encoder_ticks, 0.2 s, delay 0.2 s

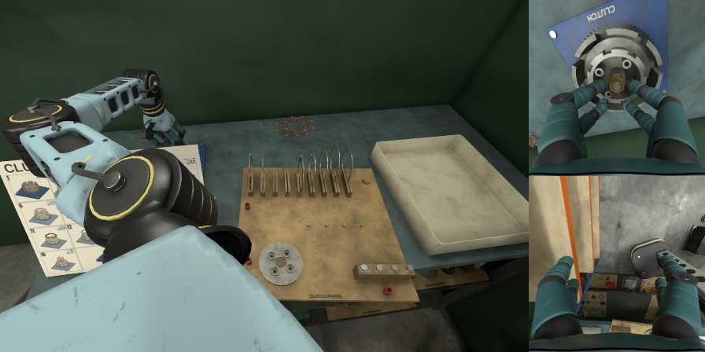R joints 84 117 -75 120 -83 97 23, 271 -500 271, 0 0 -100, -95 32 0, 112, tips 19 -66 131, 19 66 131, -19 66 131, -19 -66 131. L joints 107 121 -115 68 -93 73 88, 142 742 98, 6 5 -100, -75 66 -1, 27, tips 19 22 131, 19 -22 131, -19 -21 131, -19 21 131. Torso joints 746. Base. Head 59 49. Camera 90 67 643, 34 56 -76, 86 -52 0
3003,3385,1193,3419,1106,3151,2306,112,19,-66,131,19,66,131,-19,66,131,-19,-66,131,3270,3420,734,2820,985,2876,3047,27,19,22,131,19,-22,131,-19,-21,131,-19,21,131,746,0,0,2048,2717,2611

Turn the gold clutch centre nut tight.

3003,3385,1192,3419,1106,3150,2306,112,19,-66,131,19,66,131,-19,66,131,-19,-66,131,3267,3430,737,2836,929,2889,3752,17,19,16,131,19,-15,131,-19,-16,131,-19,15,131,747,0,0,2048,2715,2611
